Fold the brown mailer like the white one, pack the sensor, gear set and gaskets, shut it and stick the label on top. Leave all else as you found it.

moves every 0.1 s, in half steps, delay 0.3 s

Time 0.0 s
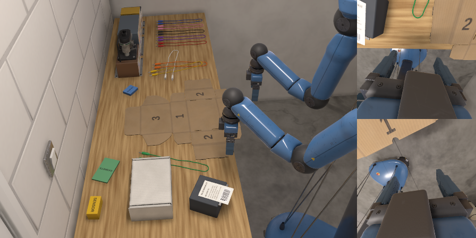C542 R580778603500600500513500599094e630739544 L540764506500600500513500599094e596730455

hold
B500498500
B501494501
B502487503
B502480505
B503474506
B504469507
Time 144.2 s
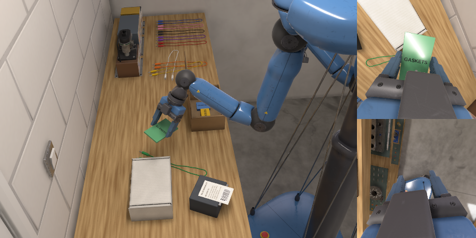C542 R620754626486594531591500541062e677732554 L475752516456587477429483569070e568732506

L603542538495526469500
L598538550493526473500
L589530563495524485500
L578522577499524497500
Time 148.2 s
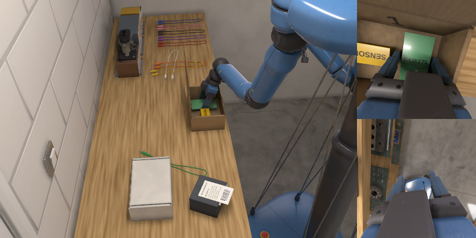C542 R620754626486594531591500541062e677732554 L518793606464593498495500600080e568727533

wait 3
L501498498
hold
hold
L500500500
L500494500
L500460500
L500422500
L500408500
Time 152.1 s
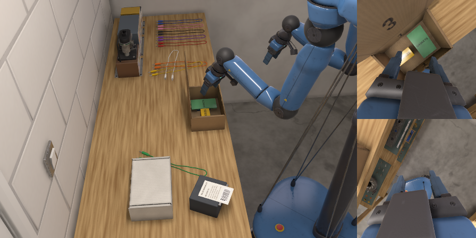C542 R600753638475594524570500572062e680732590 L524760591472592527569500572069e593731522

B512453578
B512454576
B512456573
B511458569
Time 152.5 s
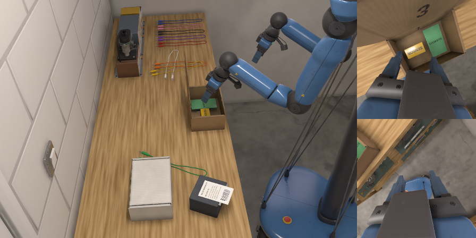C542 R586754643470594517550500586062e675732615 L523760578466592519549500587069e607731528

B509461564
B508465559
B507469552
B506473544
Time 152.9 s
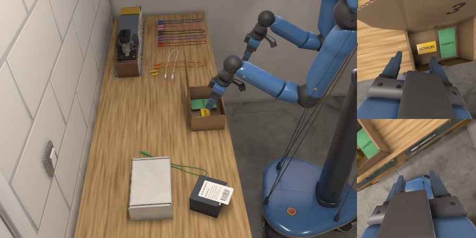C542 R571754644467594510530500595062e664732637 L525760567463592511529500596069e618731537

B505478537
B504483528
B502488519
B501494510
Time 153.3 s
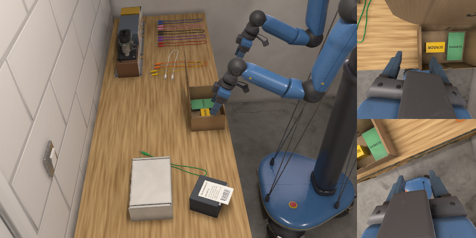C542 R562754642466594505515500599062e654732651 L528761559462592505514500599069e625731544

hold
hold
hold
hold
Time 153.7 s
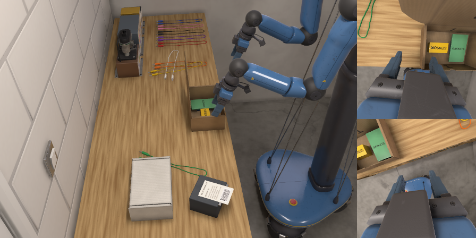C542 R558754642466594503510500600062e649732655 L528761556462592503509500600069e627731547

hold
hold
hold
hold
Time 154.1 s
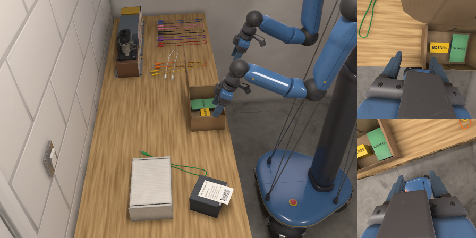C542 R559754641466594503510500600062e649732655 L529761556462592504509500600069e627731547

hold
hold
hold
R449494496492462507474 L480478495506532506466
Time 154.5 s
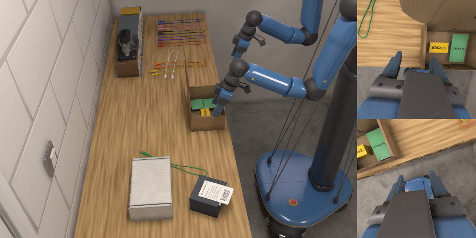C542 R558754641466594503510500600062e649732655 L529761556462592503509500600069e627731547

R400490493485426514500 L462456490515562511500
R384488493482414515500 L455448486518572513500
R383486490481412517500 L453450485515574513500
R387484492483414518500 L453456482515574513500
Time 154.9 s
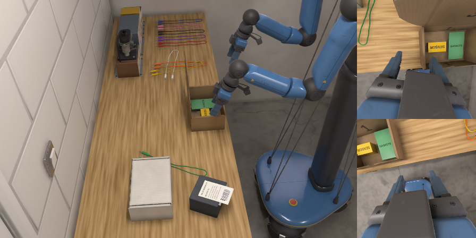C542 R551753640463593492490504599062e646733654 L526757555460591513525497597069e626731547

R394484496483416518500 L455464481515572513500
R404484498484420516500 L458476480515566513500
R414486497484428516500 L459488479514560512500
R426488496486438513500 L464496482512554511500
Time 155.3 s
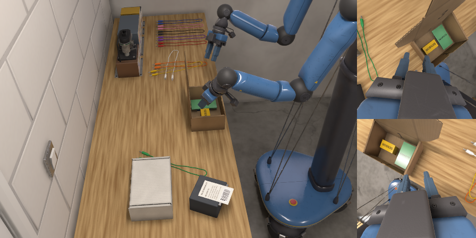C542 R526750639470585456430511570036e621731655 L516747551469583546574491567035e611726540

R440490500490450510500 L471502483509544508500
R450490499492456509500 L475506483508536507500
R453492501492458509500 L478506485507534508500
R463494500493466508500 L484502488506528506500
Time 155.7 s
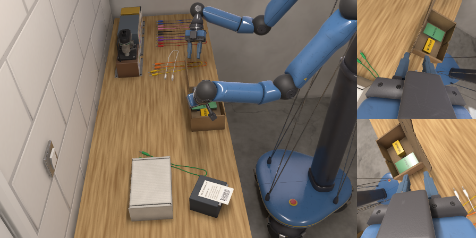C542 R507747638491576435403508524036e593719662 L507745547487575564596494528035e593715531

R484498500
hold
R504500500500500500500 L503500502497500501500
hold
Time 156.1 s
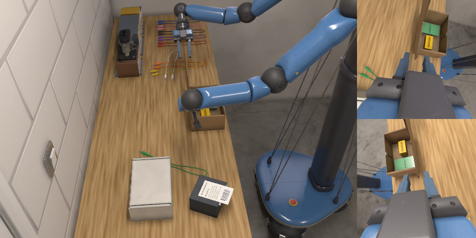C542 R498746638505572430400503496036e574703665 L502745544499571570600497505035e580702526

R502498501 L502500501500500500500
hold
L498500499
hold
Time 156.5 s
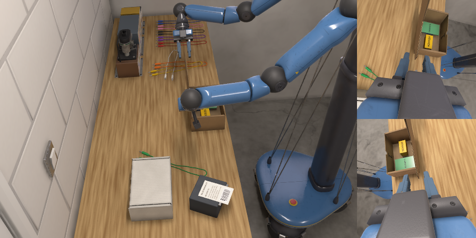C542 R498746638505572430400503495036e574702665 L502745545499572569600497504035e580702526

hold
R503498499 L503498499
hold
L501500498
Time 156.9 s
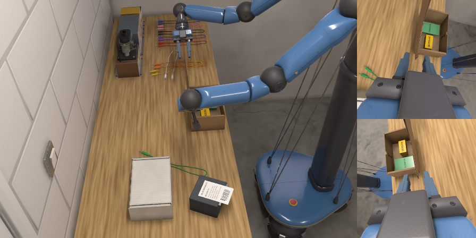C542 R498746638505572431400503495036e574702665 L502746545499572569600497504035e580702526

hold
hold
R501512487500500500497 L500512512500500500497
R502524476500498500500 L501524526
R502530473 L501528531
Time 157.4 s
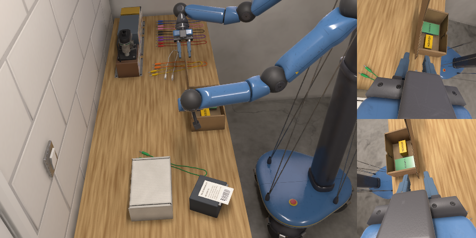C542 R498746638505572431400503495036e574702665 L502746544499572569600497504035e580701526

R501526475502498501497 L500526528
R500514484 L500516516500500500497
R500504496500500500497
L500498500500500500497
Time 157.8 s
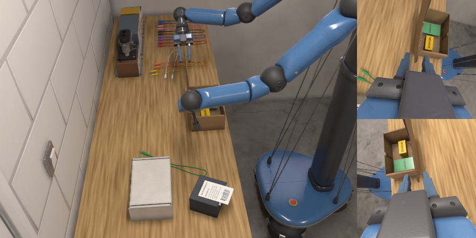C542 R498750634506572431400503495033e574703663 L502750549499572569600497504032e580703528

R502498501500500500497
L503498499500500500497
R500500500500500500497
R500500500 L500500500500500500497
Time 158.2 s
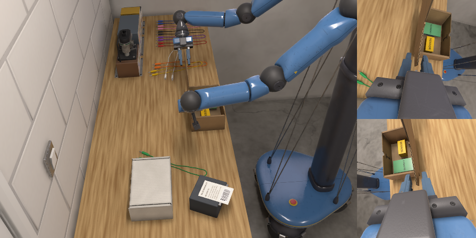C542 R498752632507572431400503494027e574703662 L502752551499572570600497504026e580703529

R500498500500500500497
L500498500500500500497
R500498500500500500497
L502500501500500500497
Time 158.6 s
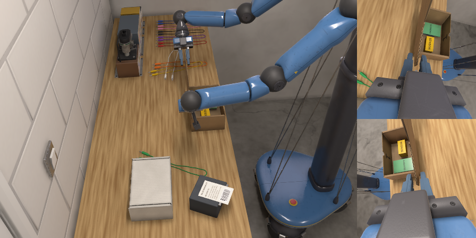C542 R498752632507572431400503494021e573702662 L502752551499572569600497504020e580703529

R502500501500500500497 L502500501
L500500500500500500497
R500500500500500500497
L500498500500500500497
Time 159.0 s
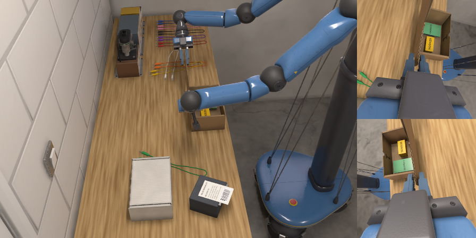C542 R498752632507572431400503494015e573702662 L502752551499572569600497504014e580703529

R501498498500500500497
L502498501500500500497
hold
hold
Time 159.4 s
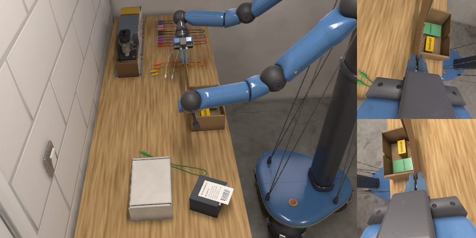C542 R498752632507572431400503494008e573702662 L502752551499572569600497504007e580703529

R502500501500502500500 L503500499500498500500
R512500500501518503500 L511500502499482502500
R521500500501536503500 L521500503500464504500
R532500497500546504500 L529500505499454506500
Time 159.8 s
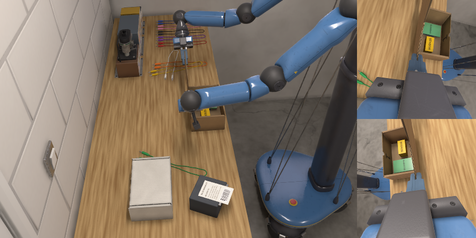C542 R498752632506572431400503494002e573703662 L502752551499572569600497505002e580703529

R534500494500552504500 L533502507499448506500
R533500491500554504500 L531502511500446504500
R529502489498556503500 L527502513500444504500
R527502485497556505500 L525502517501444505500
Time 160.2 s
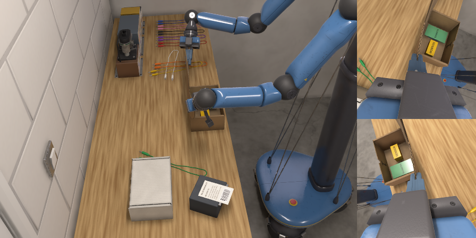C542 R503752632485572433402500522002e588715661 L507752552478572566595500532002e594716532

R525502484497554505500 L524504518501446505500
R524504482497554505500 L523504520501446505500
R522504478497554505500 L521504524502446504500
R520504477495554504500 L518504524504446505500
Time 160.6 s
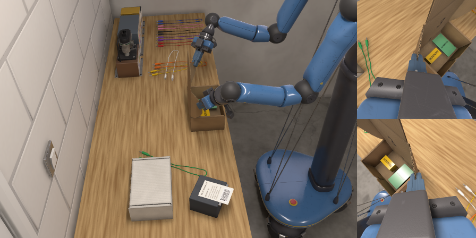C542 R509752629455570445421497561002e611728656 L513752554450570550573503569002e616728539

R517504475495552504500 L514506524504448505500
R514506476494552503500 L510506527504448505500
R511506474494554503500 L507506527504446505500
R509506473494554503500 L506506526504448505500
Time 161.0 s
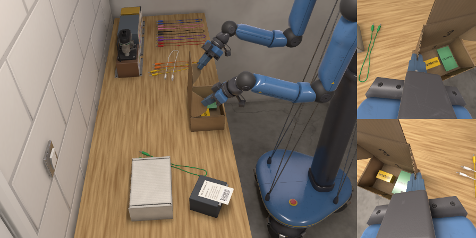C542 R514753625433567468454496589002e629732652 L517753559430567526537503593002e634732545

R506506473494552503500 L503506527507448504500
R509510480493540512500 L507510520506460513500
R518520492494518527500 L517520510501482526500
R527526502495504536500 L529528503498496536500
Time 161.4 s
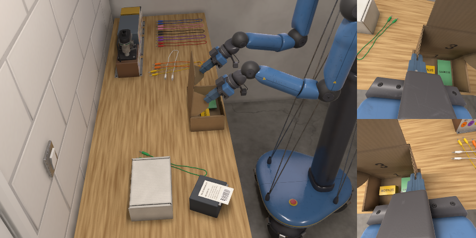C542 R517754619423563496494499600002e635733651 L519754565423563497496501600002e641733547

R530530504498500540500 L532530500498500540500
R528530504499500538500 L528530500497502537500
R521530503497500533500 L519530499497502533500
R514530504498500531500 L514530499499500530500
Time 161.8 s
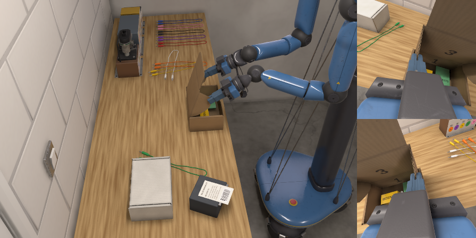C542 R521758617411545505508504600002e641733654 L523758567411544486483496598002e648733545

R510528503499498530500 L511528497497502529500
R510526506502494529500 L511526497495504529500
R509522508507490525500 L510522494490508525500
R508518509511486520500 L508518491486514520500
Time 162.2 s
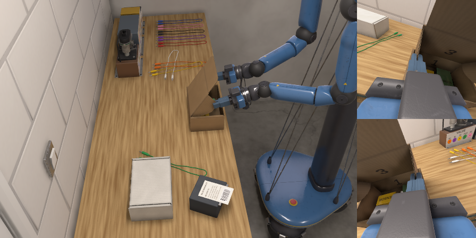C542 R526764618402520504505506600002e648732658 L528764567403520487486493599002e655732541

R507512508509488512500 L505512491489512512500
L502504497
R500500500500500500500
hold
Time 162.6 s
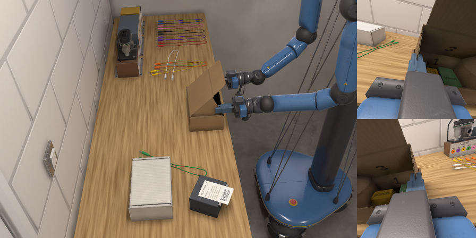C542 R527769619400502495495500600002e648732658 L530769566400502495495500600002e655732542

R500498500500500500520
hold
hold
hold
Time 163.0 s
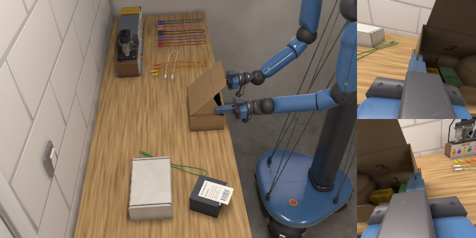C542 R528770620400501495495499600002e648732658 L530770566400501496496500600002e655732542

R500500500
hold
R500498500500500500508
R522498501
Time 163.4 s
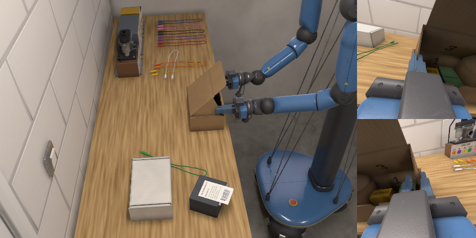C542 R528769620400501494494499600022e648732658 L530769566400502496496500600002e655732542

R555498501500500500540
R562474492514504504540
R552438477533510507530
R535418463541516505500
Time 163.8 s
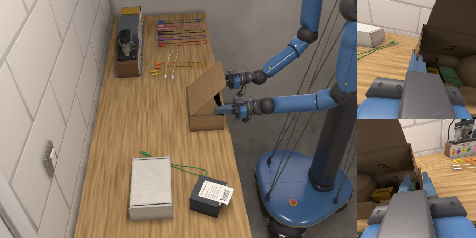C542 R531769620400502494494499600037e650732659 L530769566400502496496500600002e655732542

R519410455540518498500 L500500500
R511406453537516489500
R509406452534512478500
R510410450531508470500
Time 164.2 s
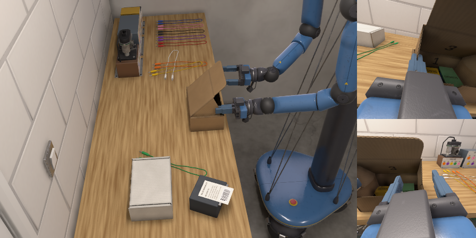C542 R542756614400499503504475597074e654731666 L530769566400502496496500600002e655732542

R513412450530498464500
R512412447530488460500
R505412443531476458500
R497420438534466457500
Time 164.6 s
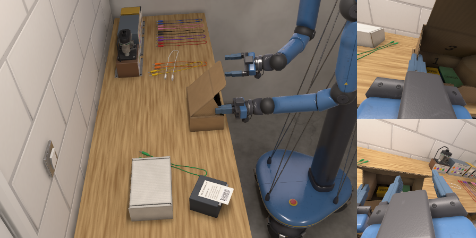C542 R544735603402516513503452587074e647732663 L530769566400502496496500600002e655732542

R470458444543460453500
R441504454552458449500
R432536470555454449500
R437550482552450449500
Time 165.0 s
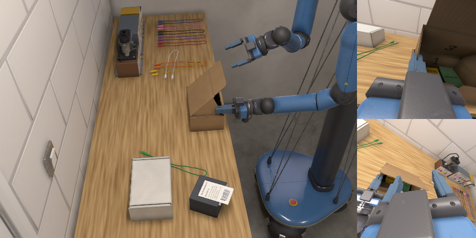C542 R544717590411546501468436570074e637733648 L530769566400502496496500600002e655732542

R450558490547446451500
R466562494540446451500
R497556498524464466500
R525548501506488485500
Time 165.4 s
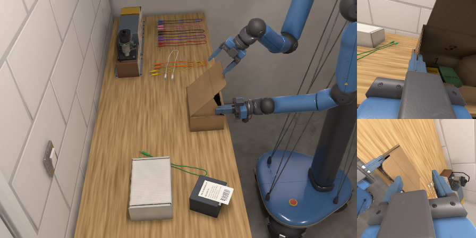C542 R530726584436577498425438523074e618727631 L530769566400502496496501600002e655732542

R534544501500498493500
R529544503500500493500
R518550501501500491500
R509554501501500491500
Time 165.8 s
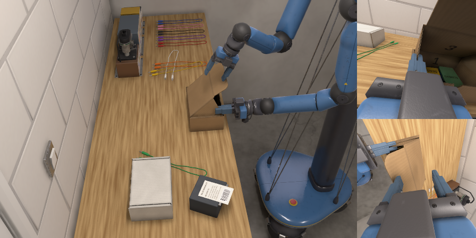C542 R531738584455589499411455497074e610724628 L530770566400501496496500600002e655732542

R502554501501500494500
R496552500500500496500
R490544501500500500500
R486536501500500507500
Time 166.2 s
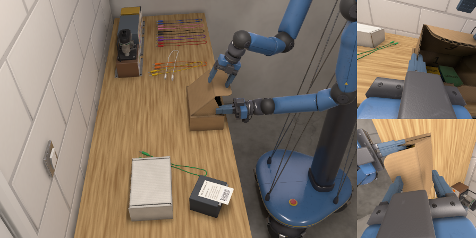C542 R534748584461592499408461497074e613726631 L530770566400501496496500600002e655732542

R481528501501502510500
R479522500499502509500
R496504500499500502500
R518486501501500494500
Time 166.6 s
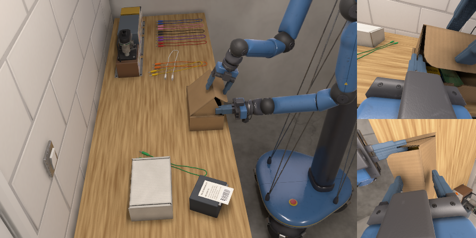C542 R531757584459591499409459497074e614726632 L530770566400502496496500600002e655732542

R525470501502500489500
R522462501500500488500
R512474503500500493500
R504490500
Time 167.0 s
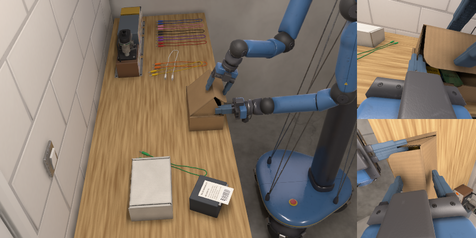C542 R532756584461592499408461497074e614726632 L530770566400502496496500600002e655732542

R500498500
hold
hold
hold
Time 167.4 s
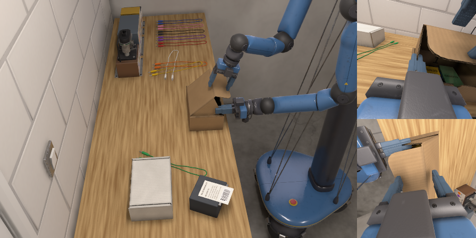C542 R535752584466594499406466497074e613725631 L530769566400502496496500600002e655732542

hold
L502500501
hold
hold
L502498501499500502520
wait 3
L503500502500500500508
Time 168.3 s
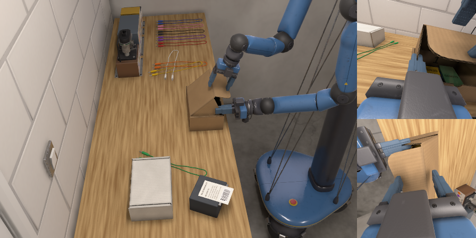C542 R535751584466594499406466497074e613725631 L530770566400502496496501600002e655732542

L529500503
L557498501
L566494490
L555490472
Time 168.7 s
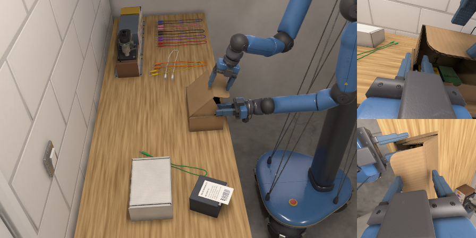C542 R534751584466594499406466497074e613725631 L531770566400501496496501600030e655732542

L524480422493488500500
L498468372482476499500
L489470371475466495500
L490476393474458489500
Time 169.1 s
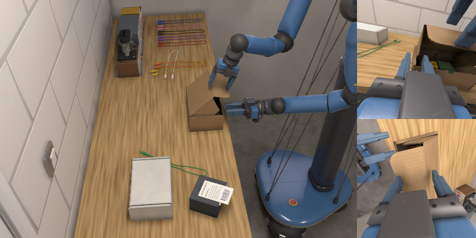C542 R535751584466594499406466497074e613725631 L543768563400502496496501600030e666730536

L483480409475456483500
L470482420479458476500
L458484429482462471500
L443488451486472464500
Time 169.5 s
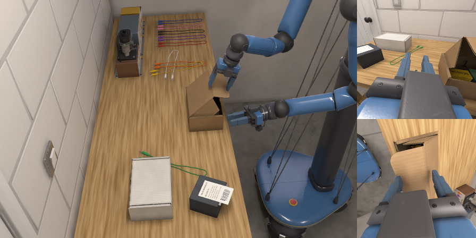C542 R535751584466594499406466497074e613725631 L542762537404503472473518595030e671729541

L429492480493484457500
L419494497496494454500
L416496505498506451500
L414498513503518446500
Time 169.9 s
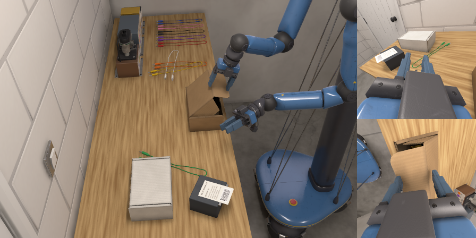C542 R535751584466594499406466497074e613725631 L533759522417516446455539581030e659732544

L416500521505530447500
L420504530504542449500
L429506542505552455500
L442508552506558462500
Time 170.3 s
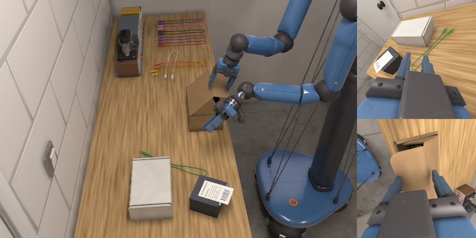C542 R535751584466594499406466497074e613725631 L515758523427545449475553581030e637732546

L457512558506562469530
L467516564508564474500
L477516568509566477500
L484516567510566483500
